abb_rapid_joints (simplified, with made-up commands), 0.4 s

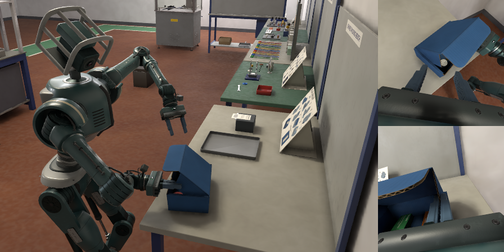R joints 62 31 -122 115 -40 -102 118, 452 -115 119, 100 0 0, 0 -100 -2, 2. L joints 130 65 -142 130 95 -26 -3, 413 164 220, 36 -58 -74, -85 -53 0, 58. Torso joints 429. Base. Camera 606 -1228 903, -9 90 -42, 99 11 1
T_ROB_R: MoveAbsJ [62.3,30.8,-122.4,114.8,-40.0,-101.5,118.5], v10, fine, tool0;
T_ROB_R: g_MoveTo 2.1;
T_ROB_L: MoveAbsJ [129.7,65.4,-142.2,129.6,95.2,-26.1,-3.1], v10, fine, tool0;
T_ROB_L: g_MoveTo 57.8;
Set_torso [428.9];
Set_base [0.0,0.0,0.0];

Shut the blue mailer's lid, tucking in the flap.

T_ROB_R: MoveAbsJ [62.3,31.0,-122.3,115.1,-39.5,-101.1,118.7], v10, fine, tool0;
T_ROB_R: g_MoveTo 0.0;
T_ROB_L: MoveAbsJ [119.6,54.9,-126.1,121.3,109.8,-39.4,-19.8], v200, fine, tool0;
T_ROB_L: g_MoveTo 72.3;
Set_base [0.3,0.2,0.0];
